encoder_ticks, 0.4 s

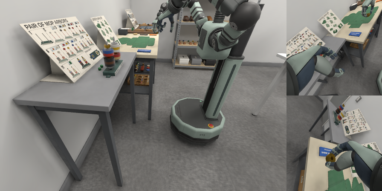R joints 159 47 38 109 37 -34 -67, 468 -198 954, 1 0 -100, 64 77 1, 24, tips 13 19 105, 20 56 105, 5 56 105, -8 36 47. L joints 159 65 64 103 75 -41 -56, 407 259 1036, -15 -30 -94, -91 42 1, 44, tips 13 -11 104, 20 -68 106, 5 -68 105, -8 -34 55. Torso joints 545. Base. Camera 441 1060 1150, 9 -81 -57, -99 -11 0
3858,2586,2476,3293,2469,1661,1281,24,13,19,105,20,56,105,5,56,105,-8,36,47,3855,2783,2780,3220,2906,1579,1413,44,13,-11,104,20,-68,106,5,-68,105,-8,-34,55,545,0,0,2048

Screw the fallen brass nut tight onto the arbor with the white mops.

3858,2585,2476,3293,2470,1661,1281,10,14,29,103,19,51,104,5,50,103,-8,36,47,3855,2783,2780,3220,2906,1579,1413,44,13,-10,105,20,-68,106,5,-69,105,-8,-34,55,545,65,77,2048
